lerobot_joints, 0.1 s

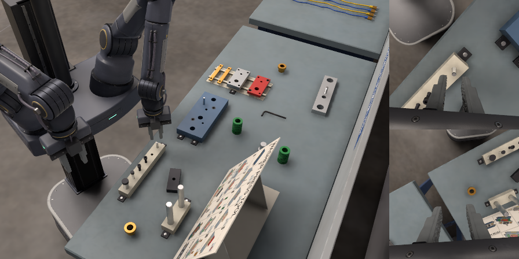R joints -16 19 -5 89 -18 77 17, 459 -197 349, 0 0 -100, 2 100 0, 35. L joints -12 38 -1 130 -51 25 29, 328 140 94, 0 0 -100, 52 85 0, 22. Torso joints 584. Base. Camera 1139 -385 1165, -51 44 -74, 66 75 0
{"right_j1.pos": -16.2, "right_j2.pos": 19.0, "right_j3.pos": -5.4, "right_j4.pos": 89.3, "right_j5.pos": -18.3, "right_j6.pos": 76.5, "right_j7.pos": 17.4, "right_grip.pos": 32, "left_j1.pos": -12.0, "left_j2.pos": 37.6, "left_j3.pos": -1.3, "left_j4.pos": 130.3, "left_j5.pos": -50.9, "left_j6.pos": 24.7, "left_j7.pos": 28.5, "left_grip.pos": 20, "t1.pos": 584.2, "forward.pos": 0.0, "left.pos": 0.0, "turn_left.pos": 0.0}

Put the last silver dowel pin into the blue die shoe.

{"right_j1.pos": -16.2, "right_j2.pos": 19.0, "right_j3.pos": -5.4, "right_j4.pos": 89.3, "right_j5.pos": -18.3, "right_j6.pos": 76.5, "right_j7.pos": 17.4, "right_grip.pos": 32, "left_j1.pos": -13.8, "left_j2.pos": 41.6, "left_j3.pos": -4.6, "left_j4.pos": 129.8, "left_j5.pos": -54.1, "left_j6.pos": 20.8, "left_j7.pos": 31.8, "left_grip.pos": 20, "t1.pos": 584.2, "forward.pos": 0.1, "left.pos": -0.1, "turn_left.pos": 0.0}
